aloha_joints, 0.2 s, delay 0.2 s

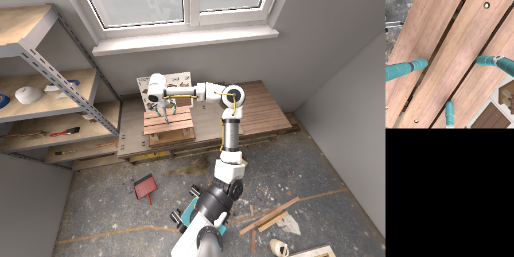R joints -34 132 48 97 120 -84 75, 608 -339 209, 0 0 -100, 78 -63 -1, 92, tips 0 -48 200, 48 27 199, -48 28 199. Torso joints 243. Base. Head -50 60. Camera 142 -60 949, 32 -38 -87, -77 -64 0
[-0.591, 2.311, 0.841, 1.696, 2.090, -1.473, 1.317, 0.53, 0.000, -0.048, 0.200, 0.048, 0.027, 0.199, -0.048, 0.028, 0.199, 0.243, 0.000, 0.000, 0.000, -0.872, 1.047]

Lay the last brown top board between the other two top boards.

[-0.591, 2.310, 0.841, 1.695, 2.091, -1.472, 1.317, 0.55, 0.000, -0.047, 0.200, 0.051, 0.031, 0.200, -0.051, 0.031, 0.200, 0.243, 0.000, 0.000, 0.000, -0.871, 1.046]
